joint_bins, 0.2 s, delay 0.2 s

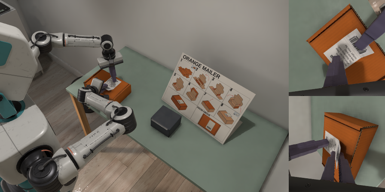R joints 88 2 -108 96 -150 57 12, 525 168 91, 66 44 -61, -63 -12 -77, 10. L joints 99 22 -112 57 109 -76 -77, 605 185 84, 2 -5 -100, -94 33 -3, 0. Torso joints 335. Base. Camera 75 -658 1062, 44 49 -76, 73 -68 -1

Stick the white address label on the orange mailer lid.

130 130 130 138 128 135 131 20 128 128 128 128 128 128 128 0 128 128 128 128
